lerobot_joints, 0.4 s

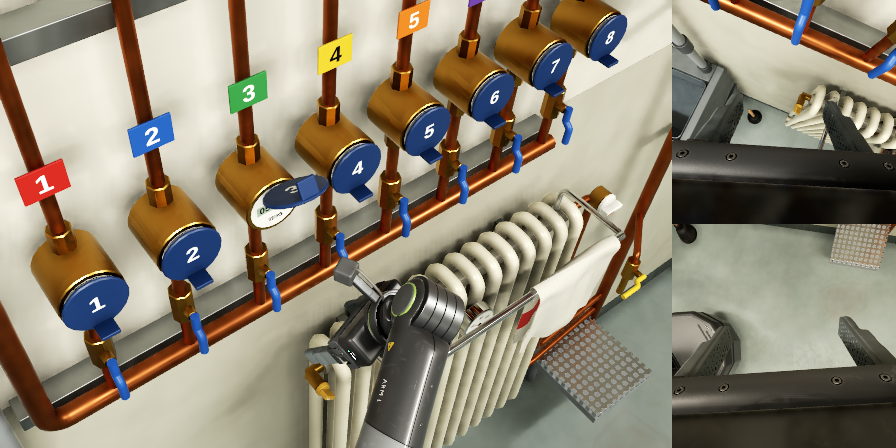R joints 40 24 75 -129 100 -48, 637 -248 944, 17 46 -87, 88 -47 -8, 110. L joints 20 121 95 87 -91 68, 415 620 1357, 31 54 -78, 89 -45 4, 82. Torso joints 748. Camera -189 551 2283, 65 8 -76, 15 -99 2
{"right_j1.pos": 39.7, "right_j2.pos": 24.2, "right_j3.pos": 75.0, "right_j4.pos": -128.6, "right_j5.pos": 100.3, "right_j6.pos": -48.5, "right_grip.pos": 100, "left_j1.pos": 19.8, "left_j2.pos": 120.7, "left_j3.pos": 95.0, "left_j4.pos": 87.2, "left_j5.pos": -90.7, "left_j6.pos": 68.0, "left_grip.pos": 74, "t1.pos": 748.3}

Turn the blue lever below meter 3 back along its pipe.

{"right_j1.pos": 39.7, "right_j2.pos": 24.1, "right_j3.pos": 74.9, "right_j4.pos": -128.7, "right_j5.pos": 100.3, "right_j6.pos": -48.4, "right_grip.pos": 100, "left_j1.pos": 19.6, "left_j2.pos": 124.3, "left_j3.pos": 97.5, "left_j4.pos": 92.5, "left_j5.pos": -93.5, "left_j6.pos": 72.4, "left_grip.pos": 100, "t1.pos": 748.3}
